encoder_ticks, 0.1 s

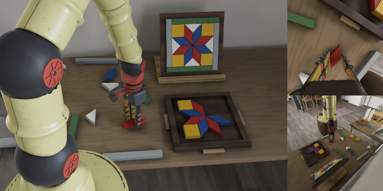R joints 28 7 45 107 0 21 30, 400 -198 44, -1 0 -100, -85 -52 0, 38. Torso joints 237. Base. Camera -317 -177 870, 72 -6 -70, -8 -100 0
2370,2133,2555,3266,2053,2288,2387,38,237,0,0,2048

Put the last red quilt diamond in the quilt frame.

2378,2109,2534,3275,2052,2325,2381,31,237,0,0,2048
